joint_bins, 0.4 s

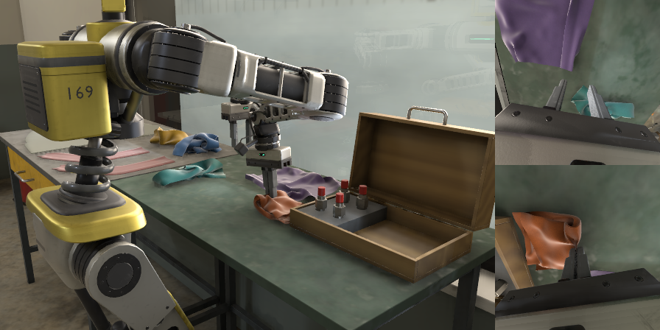R joints 75 14 -100 89 -107 81 65, 416 -27 796, 3 -9 -100, -23 97 -10, 2. L joints 88 39 -100 89 89 -79 -44, 489 191 879, 0 0 -100, -100 7 0, 40. Torso joints 403. Base. Camera -343 -896 1207, 59 76 -28, 78 -62 -1

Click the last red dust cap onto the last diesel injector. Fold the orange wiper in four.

142 142 140 148 142 140 127 0 128 128 128 128 128 128 128 93 128 128 128 128
